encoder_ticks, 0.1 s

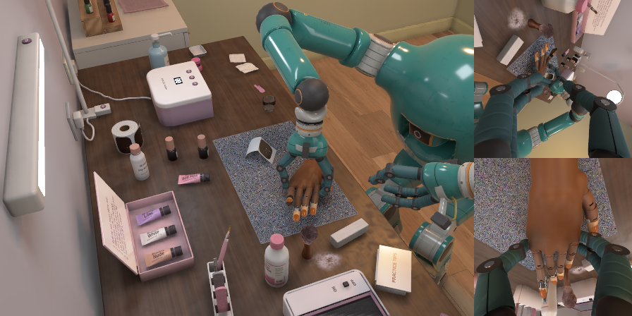R joints 153 65 -101 107 -73 69 124, 546 -82 50, 18 14 -97, -59 80 0, 69, tips 0 -44 145, 12 41 146, -12 44 146. L joints 112 87 -43 104 -52 62 -5, 556 125 211, 22 -80 -55, 50 -39 77, 32, tips 0 25 145, 12 -24 147, -12 -24 146. Torso joints 213. Camera 1111 417 818, -44 -60 -67, -77 63 -5
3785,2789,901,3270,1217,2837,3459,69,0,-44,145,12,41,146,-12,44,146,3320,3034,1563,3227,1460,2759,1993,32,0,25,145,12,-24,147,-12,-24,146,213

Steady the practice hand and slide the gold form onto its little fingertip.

3803,2756,883,3254,1204,2844,3618,54,0,-14,139,12,19,143,-12,19,143,3302,3038,1582,3222,1470,2757,1919,32,0,25,145,12,-24,147,-12,-24,146,212
